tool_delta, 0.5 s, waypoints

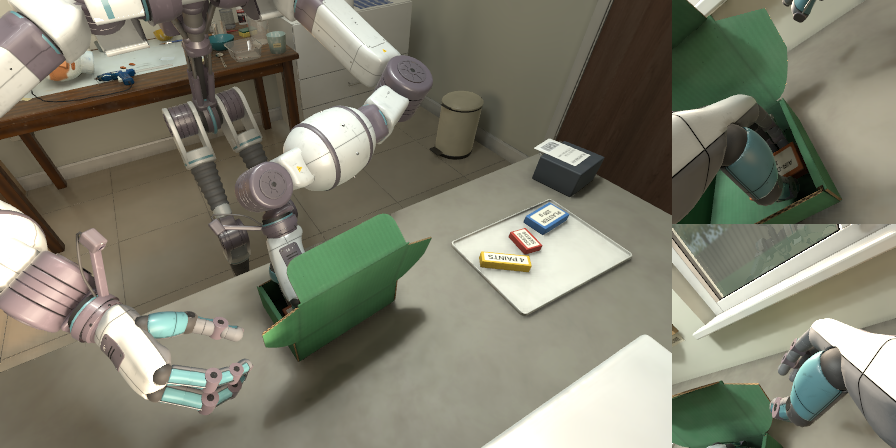R -165 473 245, 81 51 29, 34 -1 -94, 37, tips 21 29 153, 30 87 154, 6 86 155. L -99 614 399, 0 100 0, -55 0 83, 43, tips 22 -24 153, 29 -88 154, 5 -88 154. Base. Camera 1420, -3 69 72, 100 5 0

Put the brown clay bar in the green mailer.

R500500500500500500501t500500500 L500500499500500500509t500506500i500494500m500493500 B500500500
